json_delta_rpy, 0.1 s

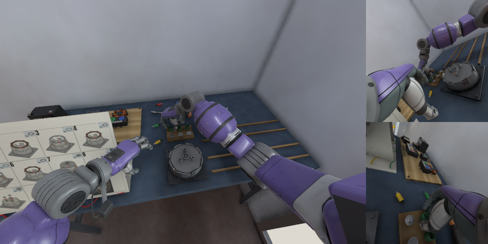R 562 -68 32, -1 0 -100, 71 71 -1, 28, tips 15 25 124, 24 68 125, 6 68 125, -10 40 66. L 383 59 113, 28 -26 -92, -67 63 -39, 70, tips 15 -4 125, 21 -89 125, 4 -89 125, -12 -90 122. Base. Camera 132 -20 539, 65 -17 -74, -25 -97 0

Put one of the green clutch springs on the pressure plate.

{"right": {"grip": 0.19, "middle": {"middle_x": 0.0, "middle_y": -1.1, "middle_z": 0.0}}}
